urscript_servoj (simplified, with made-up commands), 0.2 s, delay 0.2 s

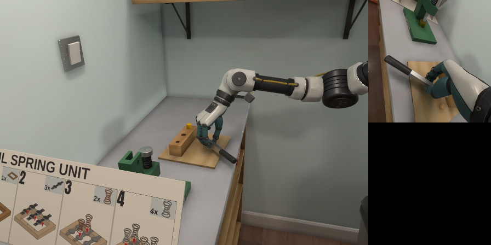R joints 18 45 80 63 -69 -35, 496 -476 44, 0 0 -100, 90 43 0, 7, tips 15 35 124, 23 57 125, 7 57 125, -10 42 56, -22 42 51. Torso joints 374. Base. Camera 617 372 518, -4 -91 -42, -100 6 -4
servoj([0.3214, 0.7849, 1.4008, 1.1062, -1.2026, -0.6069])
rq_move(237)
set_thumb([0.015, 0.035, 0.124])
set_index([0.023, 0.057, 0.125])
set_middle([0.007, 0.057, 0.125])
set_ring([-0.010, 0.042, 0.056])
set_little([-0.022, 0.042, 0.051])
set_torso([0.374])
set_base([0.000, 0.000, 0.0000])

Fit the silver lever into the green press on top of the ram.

servoj([0.4519, 0.7487, 1.2577, 1.2059, -1.3851, -0.9657])
rq_move(255)
set_thumb([0.017, 0.053, 0.118])
set_index([0.022, 0.050, 0.123])
set_middle([0.006, 0.049, 0.121])
